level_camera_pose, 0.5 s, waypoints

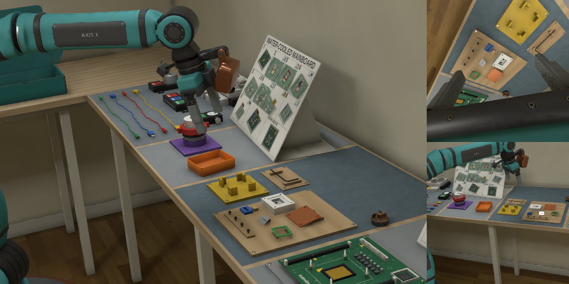R -54 535 1573, 23 97 1, 32 -8 94, 110. Camera 763, -3 35 93, 100 8 0
R486634643523597501532492594110

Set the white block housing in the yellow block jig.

R492631631555582516478495597110
